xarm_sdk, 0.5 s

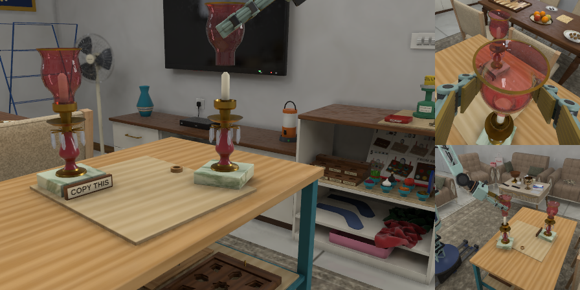R 889 159 413, 66 47 -59, 58 -81 0, 94. Base. Camera 248 1016 390, 60 -76 -26, -79 -62 0
arm.set_servo_cartesian([888.6, 159.5, 412.8, 179.8, -54.0, 35.8])
arm.set_gripper_position(453)
base.move(0.0, 0.0, 0.0)

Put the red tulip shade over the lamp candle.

arm.set_servo_cartesian([888.1, 160.2, 361.0, 179.7, -54.1, 35.8])
arm.set_gripper_position(417)
base.move(0.1, -0.1, 0.0)
